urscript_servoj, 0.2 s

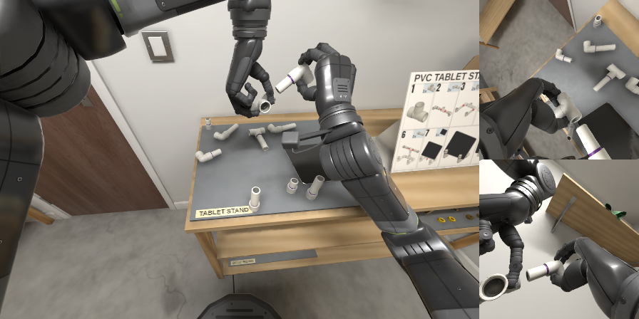R joints 58 33 -33 130 -20 -57 62, 566 -146 292, 97 17 -17, 19 -9 98, 27, tips 15 26 124, 23 67 125, 6 68 125, -10 43 56, -22 42 51. L joints 136 1 -104 54 129 -102 146, 530 -51 229, -1 -60 -80, 7 -80 59, 32, tips 15 -21 124, 24 -72 126, 6 -63 123, -10 -43 56, -22 -41 51. Torso joints 176. Base. Head 0 35. Camera 169 -1 409, 71 0 -71, 0 -100 0
servoj([1.0045, 0.5792, -0.5762, 2.2739, -0.3487, -0.9940, 1.0772]) # right
rq_move(184) # right
set_thumb([0.015, 0.026, 0.124]) # right
set_index([0.023, 0.067, 0.125]) # right
set_middle([0.006, 0.068, 0.125]) # right
set_ring([-0.010, 0.043, 0.056]) # right
set_little([-0.022, 0.042, 0.051]) # right
servoj([2.3652, 0.0113, -1.8196, 0.9488, 2.2455, -1.7853, 2.5479]) # left
rq_move(171) # left
set_thumb([0.015, -0.021, 0.124]) # left
set_index([0.024, -0.072, 0.126]) # left
set_middle([0.006, -0.063, 0.123]) # left
set_ring([-0.010, -0.043, 0.056]) # left
set_little([-0.022, -0.041, 0.051]) # left
set_torso([0.176])
set_base([0.000, 0.000, 0.0000])
set_head([0.0005, 0.6095])

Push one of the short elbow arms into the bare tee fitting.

servoj([0.9940, 0.5801, -0.5736, 2.2713, -0.3584, -0.9735, 1.0867]) # right
rq_move(224) # right
set_thumb([0.017, 0.049, 0.117]) # right
set_index([0.022, 0.056, 0.122]) # right
set_middle([0.006, 0.058, 0.122]) # right
set_little([-0.021, 0.041, 0.051]) # right
rq_move(210) # left
set_thumb([0.017, -0.030, 0.123]) # left
set_index([0.022, -0.062, 0.124]) # left
set_head([-0.0023, 0.6113])
